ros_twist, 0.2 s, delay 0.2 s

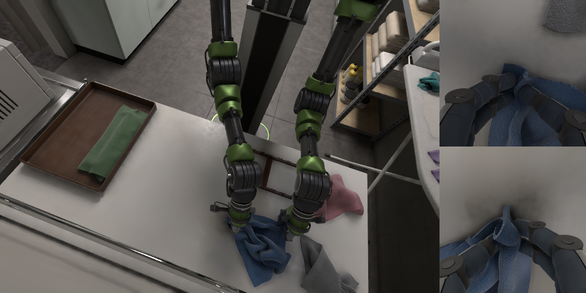R 693 95 877, 0 0 -100, -94 -33 0, 6, tips 0 -14 147, 12 8 148, -12 10 148. L 653 268 871, -1 0 -100, 97 23 -1, 3, tips 0 15 146, 12 -5 148, -12 -6 147. Base. Camera 862 32 1628, -48 -8 -87, -32 94 9

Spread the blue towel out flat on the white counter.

right_twist: {linear: {x: 0.001, y: -0.002, z: 0.020}, angular: {x: 0.00, y: 0.00, z: -0.04}}
right_gripper: {position: 0.000}
right_thumb: {thumb_x: 0.000, thumb_y: 0.036, thumb_z: -0.021}
right_index: {index_x: 0.000, index_y: -0.029, index_z: -0.017}
right_middle: {middle_x: 0.000, middle_y: -0.027, middle_z: -0.015}
left_twist: {linear: {x: 0.002, y: -0.003, z: 0.024}, angular: {x: 0.00, y: 0.00, z: 0.00}}
left_gripper: {position: 0.000}
left_thumb: {thumb_x: 0.000, thumb_y: -0.024, thumb_z: -0.010}
left_index: {index_x: 0.000, index_y: 0.023, index_z: -0.011}
left_middle: {middle_x: 0.000, middle_y: 0.018, middle_z: -0.005}
cmd_vel: {linear: {x: 0.000, y: 0.000}, angular: {z: 0.00}}
